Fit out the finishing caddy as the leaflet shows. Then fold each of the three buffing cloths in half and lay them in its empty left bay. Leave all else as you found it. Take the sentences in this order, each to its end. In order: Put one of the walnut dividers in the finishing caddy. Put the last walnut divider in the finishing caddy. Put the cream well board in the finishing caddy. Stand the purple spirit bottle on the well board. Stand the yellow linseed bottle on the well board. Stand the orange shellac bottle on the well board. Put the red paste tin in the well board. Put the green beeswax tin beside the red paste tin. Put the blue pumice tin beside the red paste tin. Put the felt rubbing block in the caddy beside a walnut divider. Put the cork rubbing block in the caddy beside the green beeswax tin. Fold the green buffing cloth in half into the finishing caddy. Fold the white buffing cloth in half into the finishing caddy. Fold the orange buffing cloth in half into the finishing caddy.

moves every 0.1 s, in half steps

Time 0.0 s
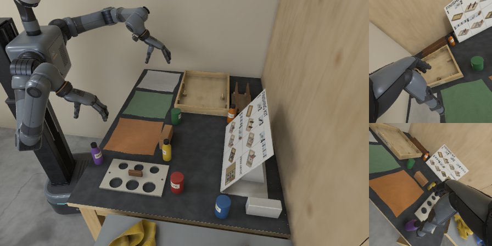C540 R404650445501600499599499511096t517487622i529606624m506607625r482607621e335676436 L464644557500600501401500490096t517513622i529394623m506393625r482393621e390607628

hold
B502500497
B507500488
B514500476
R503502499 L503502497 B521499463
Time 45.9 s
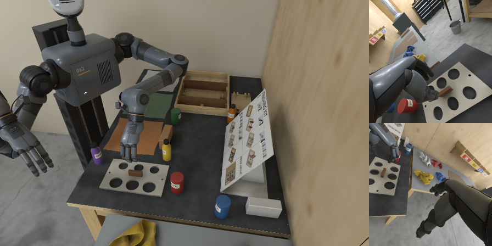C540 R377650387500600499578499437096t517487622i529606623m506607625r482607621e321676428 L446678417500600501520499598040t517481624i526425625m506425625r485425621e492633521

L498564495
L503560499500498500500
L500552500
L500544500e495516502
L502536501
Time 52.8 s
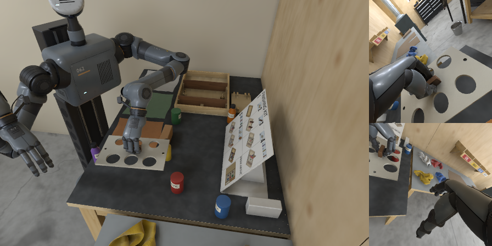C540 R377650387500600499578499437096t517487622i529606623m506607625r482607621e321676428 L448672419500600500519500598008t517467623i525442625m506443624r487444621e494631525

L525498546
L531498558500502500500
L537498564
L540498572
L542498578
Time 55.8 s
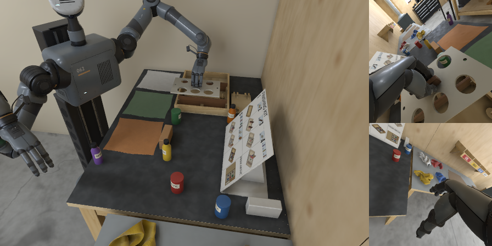C540 R377650387500600499578499437096t517487622i529606623m506607625r482607621e321676428 L517671546499600500524500597008t517467623i525442625m506443624r487444621e456586604

L540500572
L537506564
L531514558
L528522550
L525528542
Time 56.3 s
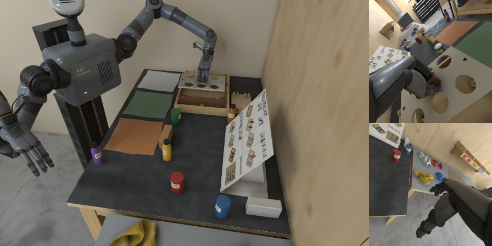C540 R377650387500600499578499437096t517487622i529606623m506607625r482607621e321676428 L526674563499600501524500597008t517467623i525442625m506443624r487444621e460589603

L520532533
L514534524
L507532514t502472489i499517493r500503499
L501530507
L499526502
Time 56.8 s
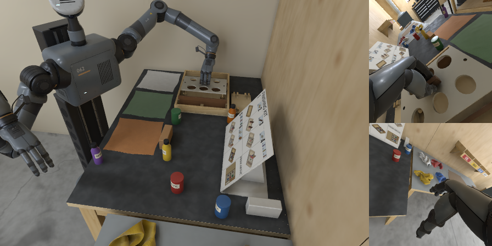C540 R377650387500600499578499437096t517487622i529606623m506607625r482607621e321676428 L529683569499600501524500597008t517467624i524442625m506443624r487444621e464593602

L500522500
L500516500
L500512500500502500500
hold
hold
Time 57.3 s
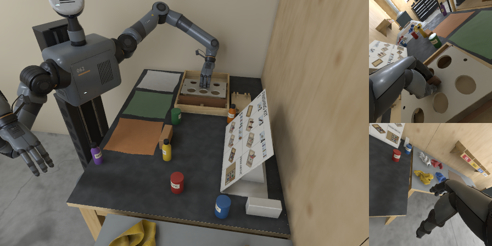C540 R377650387500600499578499437096t517487622i529606623m506607625r482607621e321676428 L529688569499600501525499597008t517467624i524442625m506443624r487444621e466595602

hold
hold
L499502497501498498500
L499506497
L496508498498496499500
L496512498498496499500
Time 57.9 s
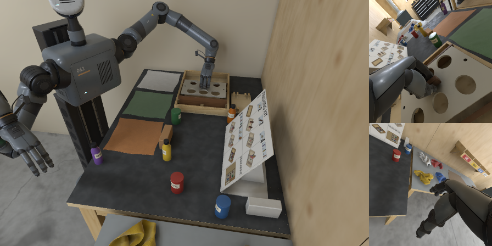C540 R377650387500600499578499437096t517487622i529606623m506607625r482607621e321676428 L529688569499600501524499597008t517467624i524442625m506443624r487444621e466594602

L496514498
L498514499
L500512500
L500510500
L500508500
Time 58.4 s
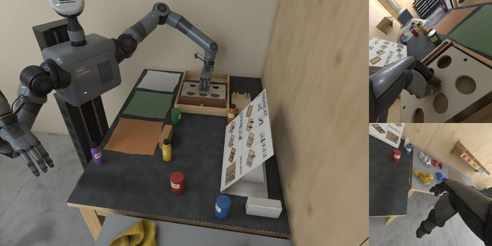C540 R377650387500600499578499437096t517487622i529606623m506607625r482607621e321676428 L529692568500600501522500598008t517467624i524442625m506443624r487444621e467596602

L500504500
hold
hold
L498500499
L499502502
L501504503
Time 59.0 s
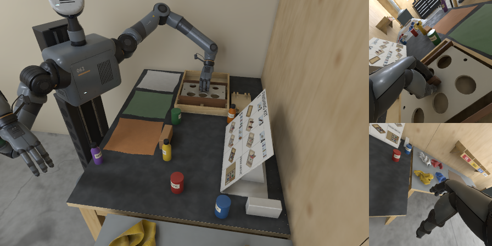C540 R377650387500600499578499437096t517487622i529606623m506607625r482607621e321676428 L529694569500600501522500598008t517467624i524442625m506443624r487444621e467596601

L502506501
L500508500
L500508500
L500506500
L500506500
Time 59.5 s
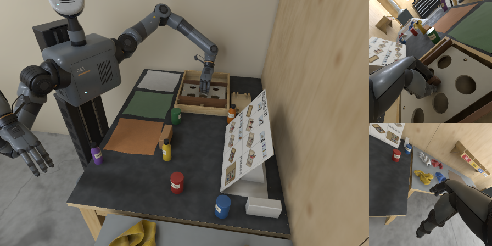C540 R377650387500600499578499437096t517487622i529606623m506607625r482607621e321676428 L529696569500600500522500598008t517467624i524442625m506443624r487444621e468597601

L497508501
L498506499
L500504500
hold
hold
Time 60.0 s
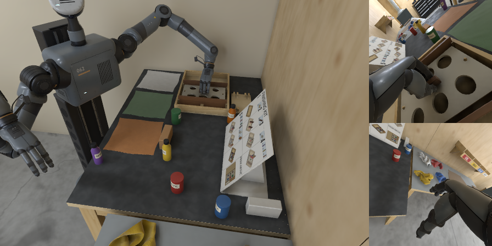C540 R377650387500600499578499437096t517487622i529606623m506607625r482607621e321676428 L529698569500600501522500598008t517467624i524442625m506443624r487444621e469598601

hold
L498500499
L498504499
L500506500
L500506500
L500508500
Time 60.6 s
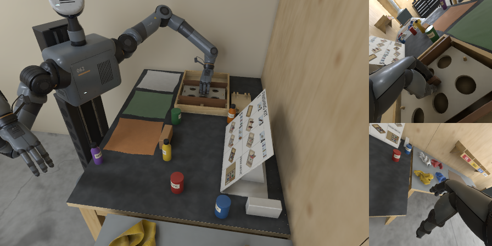C540 R377650387500600499578499437096t517487622i529606623m506607625r482607621e321676428 L529699569500600500522500597008t517467624i524442625m506443624r487444621e470598601

L498508499
L500506500
L500508500
L500512500
L500500500
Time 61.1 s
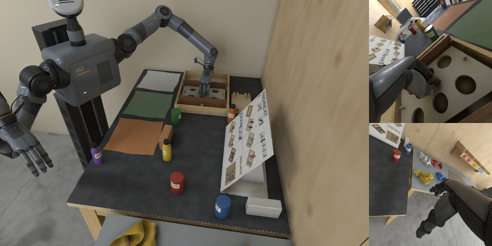C540 R376650387500600499578499437096t517487622i529606623m506607625r482607621e321676428 L529700569500600501522499598008t517467624i524442625m506443624r487444621e470599600

hold
L502500501
hold
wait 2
Lt502481494i499511496m500505498r500503499
Lt500495499i500503499m500501500r500501500
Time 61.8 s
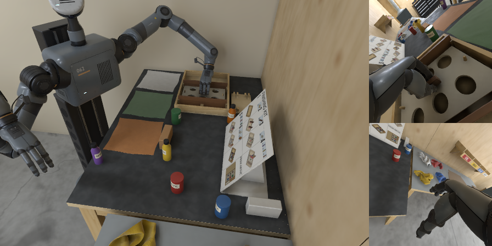C540 R377650387500600499578499437096t517487622i529606623m506607625r482607621e321676428 L529700569500600501522500597009t517467624i525442625m506443625r487444621e470599601

Lt500501500i500499500m500499500r500499500
L500502500t500501500i500498500m500498500r500498500
Lt500501500i500498500m500498500r500497500
Lt500502500i500498500m500497500r500497500
Lt500506500i501494500m500493500r499492500
Lt500511499i501491500m500490500r499492499
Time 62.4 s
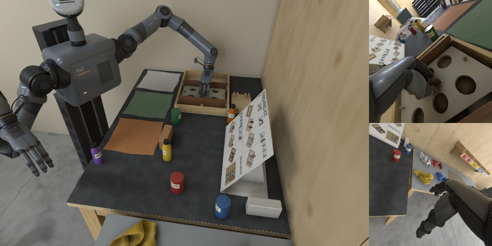C540 R377650387500600499578499437096t517487622i529606623m506607625r482607621e321676428 L529700569500600501522499598016t517470624i525438625m506438625r486439621e470599601

Lt500510499r499492500
Lr499494500
Lt500500501
Lt500497501m500498500
hold
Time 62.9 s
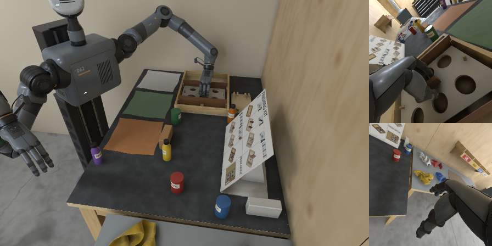C540 R377650387500600499578499437096t517487622i529606623m506607625r482607621e321676428 L529700569500600501522500598032t517478624i526430625m506430625r485430621e470599601

Lt500498500
hold
Lm500501500
hold
L500496500t500503500i500497500m500497500r500497500
L500488500t500509500i501491500m500491500r499491500
L500476500t500509500i501491500m500490500r499491500
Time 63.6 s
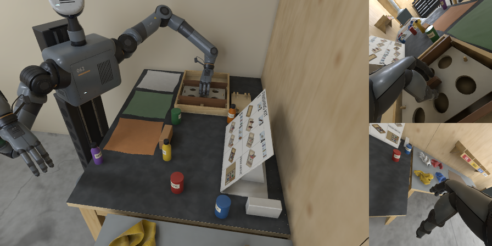C540 R377650387500600499578499437096t517487622i529606623m506607625r482607621e321676428 L529699569500600501522500598036t517480624i526427625m506426625r485426621e470598601

L497460501
L496446498t500501500i500500499m500501500r500500499
L494436493t500504500i500496500m500497500r500496500
L490432489t500510500i501490500m500491500r499491500
L483434479t500511500i501489501m500489500r499489500
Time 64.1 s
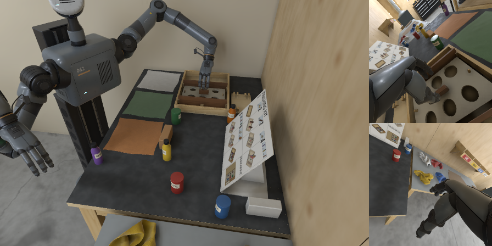C540 R377650387500600499578499437096t517487622i529606623m506607625r482607621e321676428 L527682567500600501522499598060t517491624i527415625m506415625r484415621e463592603

L477442472i501493500
L477452472
L481460474
L483468479
L488474484
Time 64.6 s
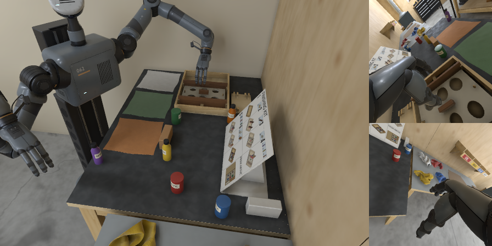C540 R377650387500600499578499437096t517487622i529606623m506607625r482607621e321676428 L522671560500600501522499598070t517497624i527410625m506410625r484410621e456586604

L491480490
L494486493
hold
hold
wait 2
Lt500502500i500496500m500498500r500503500
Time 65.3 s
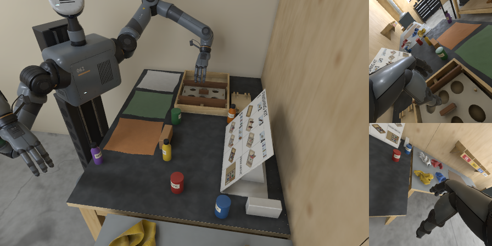C540 R377650387500600499578499437096t517487622i529606623m506607625r482607621e321676428 L521669559500600501522500598070t517497624i527410625m506410625r484410621e454585604

Lt500508500i501491501m500493501r502518495
Lt500513499i501489500m500487500r503541478
Lt500513498i501491499m500486500r503545455
Li501493498m500489499r502528456
Lr500510472
